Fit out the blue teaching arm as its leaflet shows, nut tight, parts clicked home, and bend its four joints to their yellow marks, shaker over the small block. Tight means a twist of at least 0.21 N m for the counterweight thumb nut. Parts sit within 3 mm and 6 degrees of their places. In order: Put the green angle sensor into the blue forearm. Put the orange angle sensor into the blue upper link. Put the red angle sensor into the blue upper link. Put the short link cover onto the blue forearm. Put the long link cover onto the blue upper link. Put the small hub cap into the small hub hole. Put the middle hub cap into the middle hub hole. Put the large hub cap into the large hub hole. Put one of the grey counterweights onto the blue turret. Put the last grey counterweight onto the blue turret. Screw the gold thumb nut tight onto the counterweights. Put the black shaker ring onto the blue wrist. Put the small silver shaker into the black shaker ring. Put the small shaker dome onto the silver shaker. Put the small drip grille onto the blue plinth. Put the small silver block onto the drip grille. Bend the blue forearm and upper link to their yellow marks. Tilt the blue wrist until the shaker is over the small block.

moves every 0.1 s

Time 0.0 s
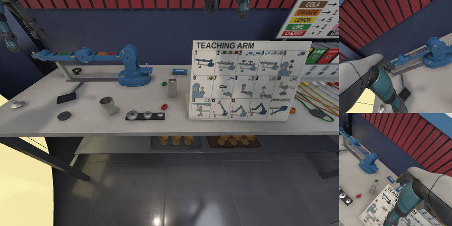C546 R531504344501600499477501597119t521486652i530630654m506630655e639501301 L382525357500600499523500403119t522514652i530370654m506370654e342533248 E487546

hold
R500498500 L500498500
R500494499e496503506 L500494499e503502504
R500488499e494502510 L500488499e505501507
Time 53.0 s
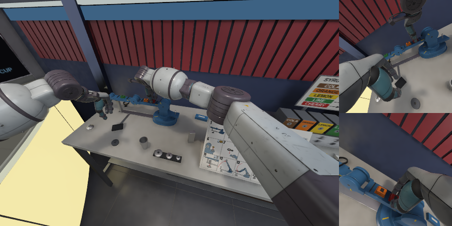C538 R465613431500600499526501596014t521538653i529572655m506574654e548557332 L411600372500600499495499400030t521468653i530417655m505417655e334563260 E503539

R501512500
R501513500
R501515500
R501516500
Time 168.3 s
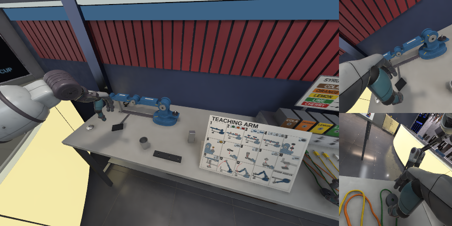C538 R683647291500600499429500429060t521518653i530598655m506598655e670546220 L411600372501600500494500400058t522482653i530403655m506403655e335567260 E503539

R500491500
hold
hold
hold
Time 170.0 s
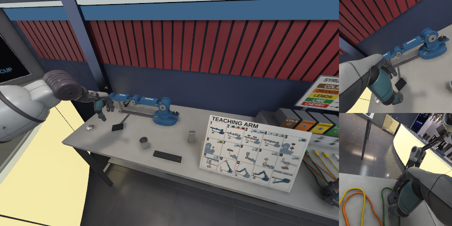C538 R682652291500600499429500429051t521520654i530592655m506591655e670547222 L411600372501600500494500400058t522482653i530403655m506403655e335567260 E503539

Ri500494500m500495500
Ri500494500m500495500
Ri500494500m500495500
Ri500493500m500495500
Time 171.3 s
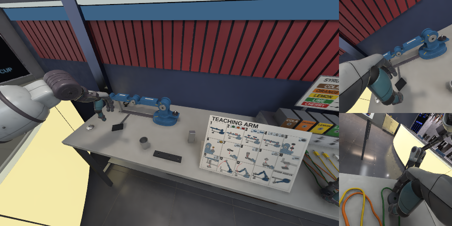C538 R682652291500600499429499429039t521522653i530581655m506582654e670547222 L411600372501600500494500400058t522482653i530403655m506403655e335567260 E503539

hold
Rt501509499i500494499m500497499
Rt500501500i500501500m499500500
Rt500499500m500501500
Ri500501500
Ri500501500m500501500
Rt500499500i500502500m500502500
Rt500496500i500506500m500505500
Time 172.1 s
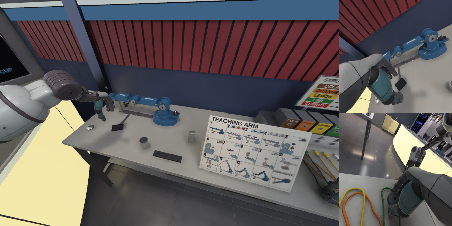C538 R682652291500600499429500429044t521519653i530583655m506584655e670547222 L411600372501600500494500400058t522482653i530403655m506403655e335567260 E503539

Rt501493500i500514500m500512500
Rt501491499i499520499m500513500
Rt500495500i499518499
Rt499500500i499512499
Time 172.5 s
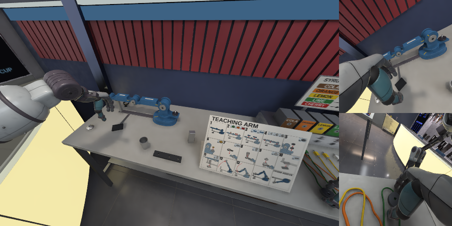C538 R682652291500600499429500429069t521511653i529604654m506597654e670547222 L411600372501600500494500400058t522482653i530403655m506403655e335567260 E503539

R500500500t500503500i500499500m500502500
Rt500504500i501494501m500502500
Rt500505500i501496501m500501500
Rt500501500
R500500500t500506500i500497500m500498500
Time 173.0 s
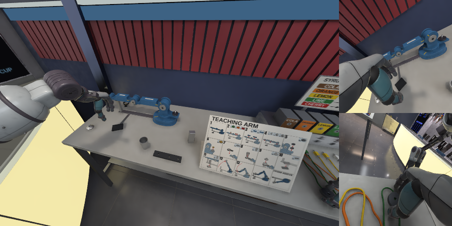C538 R682652291500600499429500429063t521516653i530601655m506599654e670547222 L411600372501600500494500400058t522482653i530403655m506403655e335567260 E503539

Rt501511499i500493499m500496499
Rt501515498i500491499m500495499
R500497500t500497500i500501500m500502500
R500489500t499492501
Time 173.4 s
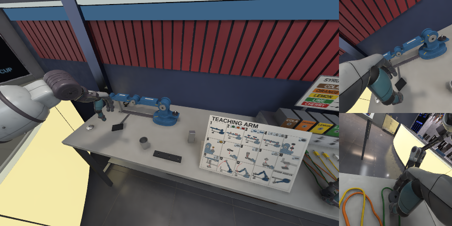C538 R682652291500600499429500429048t522526652i530594654m506595654e670547221 L411600372501600500494500400058t522482653i530403655m506403655e335567260 E503539

R500483500t499490501
R499483500t500497500
R499488500
R500494500
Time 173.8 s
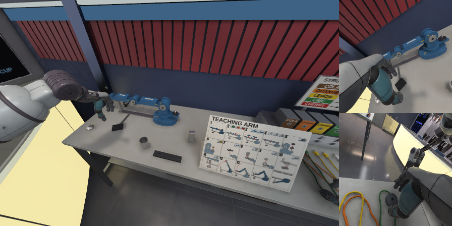C538 R682646291500600500429500429061t521517653i530598654m506598654e670546219 L411600372501600500494500400058t522482653i530403655m506403655e335567260 E503539

hold
hold
hold
R498509498
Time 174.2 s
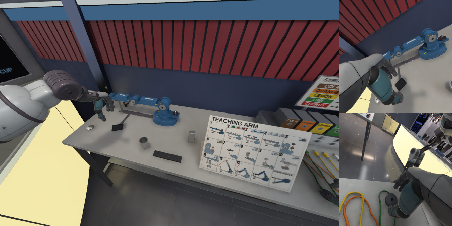C538 R682645291500600499429500429060t521518653i530598654m506598654e670546218 L411600372501600500494500400058t522482653i530403655m506403655e335567260 E503539

R496517497
R497519497
R498514499
R500508500
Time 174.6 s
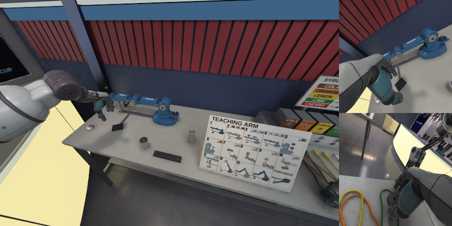C538 R681652290500600499429499429060t521517653i530598654m506598654e670547220 L411600372501600500494500400058t522482653i530403655m506403655e335567260 E503539

hold
hold
Rt500502500i500498500m500499500
Rt500505500i500495500m500496500
hold
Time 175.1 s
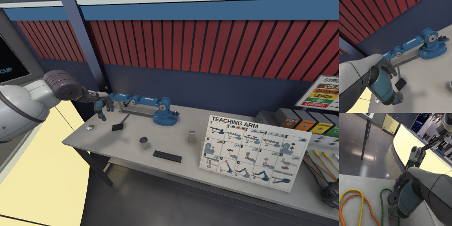C538 R681652290500600499429500429057t522519653i530597654m506597654e670547220 L411600372501600500494500400058t522482653i530403655m506403655e335567260 E503539

Rt500505500i500495500m500496500
Rt500499500i500495500m500496500
Rm500496500
Ri500496500m500496500
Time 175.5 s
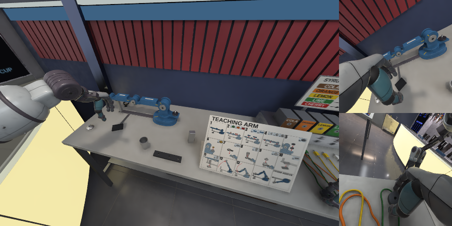C538 R681652290500600499429500429050t521520653i530591654m506591654e670547220 L411600372501600500494500400058t522482653i530403655m506403655e335567260 E503539

Ri500496500m500496500
R500501500i500496500m500496500
Ri500496500m500496500
Ri500495500m500496500
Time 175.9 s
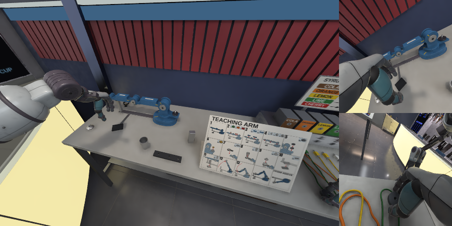C538 R681652290500600499429500429047t521519653i530587655m506586654e670547220 L411600372501600500494500400058t522482653i530403655m506403655e335567260 E503539

Ri500495500m500496500
Ri500495500m500496500
R500501500500500500500i500495500m500496500
Ri500495500m500501500
Rt500505500i500498499m500501500
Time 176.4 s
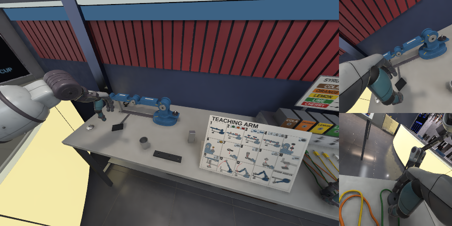C538 R681652290500600499429499429043t521519653i530582655m506583654e670547220 L411600372501600500494500400058t522482653i530403655m506403655e335567260 E503539

R501501501t500511499i500496498m500499499
Rt501516498i500493498m500496499
Ri500492498
Rt501511499
Rt501509499i499493498
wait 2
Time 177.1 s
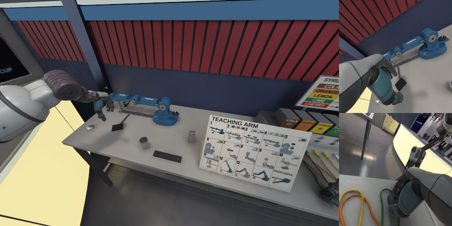C538 R681652290500600499429500429040t521522653i530582654m506582654e670547220 L411600372501600500494500400058t522482653i530403655m506403655e335567260 E503539

R498487502500501500500t501510499
R495473504500503500500
R489463509500507500500t501511499
R483460512500510500500
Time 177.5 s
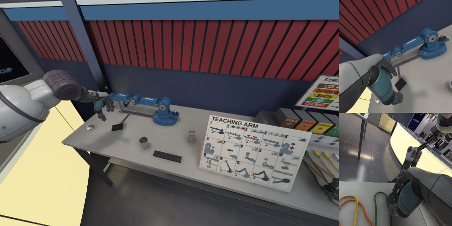C538 R678642293501600499425500434040t521522653i530582654m506582654e670546217 L411600372501600500494500400058t522482653i530403655m506403655e335567260 E503539

R479456515500512501500t501512498i500492498
R476453517500513501500t501514498i500491498m500496499
R476452519499514501500t501515498
R476451519499514501500
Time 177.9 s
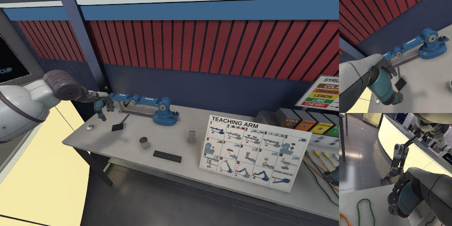C538 R668622300500600499414500450040t522522653i530582654m505582654e670544213 L411600372501600500494500400058t522482653i530403655m506403655e335567260 E503539

R476451518500514501500
R475452518500514500500
R475453519500515500500
R473454521500515501500
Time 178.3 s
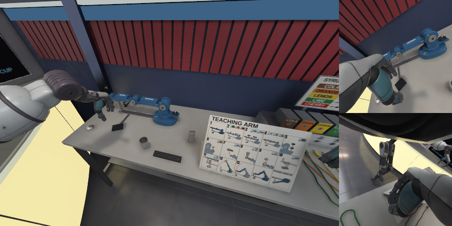C538 R658602307501600498405500469039t522522653i530582655m505582654e670542213 L411600372501600500494500400058t522482653i530403655m506403655e335567260 E503539

R470457523501515501500
R467460525501515501500
R465465526500516501500
R463469528500516501500
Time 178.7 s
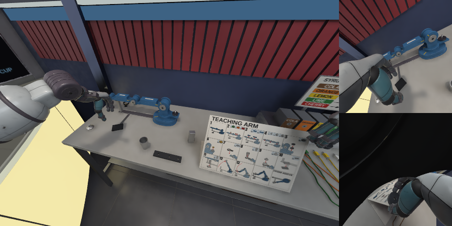C538 R644587318500600498400500491039t522522653i530582655m505582654e670541216 L411600372501600500494500400058t522482653i530403655m506403655e335567260 E503539

R459475531501516501500
R457480533501516501500e500495518
R456486533501516501500e499494520
R455490534501516500500e499494521
